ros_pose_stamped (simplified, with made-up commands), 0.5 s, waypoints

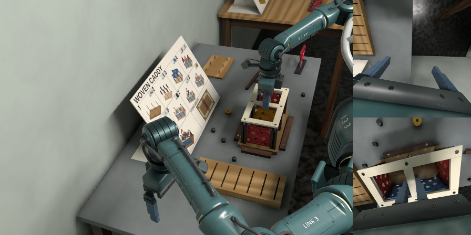R 406 -167 120, -1 0 -100, 20 -98 0, 19. L 418 399 215, 0 0 -100, 0 100 0, 110. Base. Camera 31 855 954, 46 -62 -63, -83 -55 -8
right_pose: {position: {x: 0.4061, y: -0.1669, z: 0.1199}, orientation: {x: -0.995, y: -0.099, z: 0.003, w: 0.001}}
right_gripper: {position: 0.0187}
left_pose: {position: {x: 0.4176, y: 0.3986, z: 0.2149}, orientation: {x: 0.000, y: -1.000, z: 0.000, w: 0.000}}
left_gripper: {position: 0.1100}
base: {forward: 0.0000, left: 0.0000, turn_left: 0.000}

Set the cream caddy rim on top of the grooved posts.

right_pose: {position: {x: 0.4062, y: -0.1671, z: 0.1147}, orientation: {x: -0.995, y: -0.099, z: 0.003, w: 0.002}}
right_gripper: {position: 0.0000}
left_pose: {position: {x: 0.4175, y: 0.3984, z: 0.2150}, orientation: {x: 0.000, y: -1.000, z: 0.000, w: 0.000}}
